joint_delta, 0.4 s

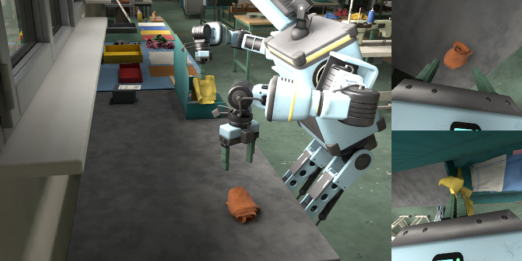R joints 110 74 -69 116 104 -94 44, 430 -337 193, 1 24 -97, 0 -97 -24, 3. L joints 134 72 -103 97 95 -92 -42, 482 463 161, 0 1 -100, -92 -40 0, 80. Torso joints 395. Base. Camera 801 1470 710, -17 -90 -40, -98 18 2

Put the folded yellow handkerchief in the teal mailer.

R444517483504475563470497 L500500500500500500500500 B500500500
